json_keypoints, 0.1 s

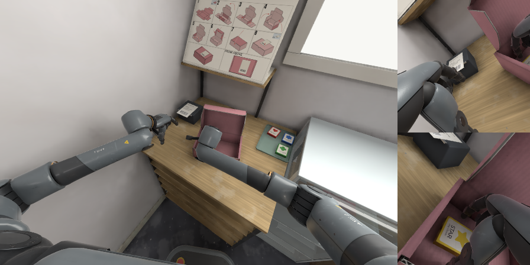R 605 18 773, 1 0 -100, 99 -14 1, 55, tips 17 -2 123, 28 94 125, 6 44 74, -13 40 67. L 588 218 863, 17 -5 -98, -95 27 -18, 71, tips 17 13 122, 29 -105 124, 6 -44 74, -13 -40 67. Base. Camera 129 11 1376, 68 9 -73, 13 -99 0
{"right": {"points": [603.0, 18.0, 892.9, 567.7, 23.5, 772.4, 641.8, 12.9, 773.4], "thumb": [17.0, -2.3, 123.5], "index": [27.9, 94.1, 125.0], "middle": [5.6, 44.0, 74.5], "ring": [-13.1, 40.2, 66.6]}, "left": {"points": [567.8, 224.0, 980.7, 545.0, 230.4, 854.6, 631.0, 205.9, 870.6], "thumb": [16.7, 13.0, 121.5], "index": [29.0, -105.2, 123.5], "middle": [5.6, -43.6, 74.5], "ring": [-13.1, -39.9, 66.8]}, "base": [0.0, 0.0, 0.000]}

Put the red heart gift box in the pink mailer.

{"right": {"points": [594.3, 18.8, 921.1, 564.1, 23.4, 799.2, 637.8, 12.8, 803.3], "thumb": [16.2, -2.4, 123.5], "index": [27.8, 94.4, 125.0], "middle": [5.6, 44.0, 74.6], "ring": [-13.2, 40.2, 66.7]}, "left": {"points": [567.7, 223.8, 980.8, 545.1, 230.2, 854.8, 630.8, 205.8, 870.6], "thumb": [16.4, 12.5, 121.5], "index": [28.4, -105.1, 123.2], "middle": [5.6, -43.6, 74.4], "ring": [-13.0, -39.9, 66.8]}}
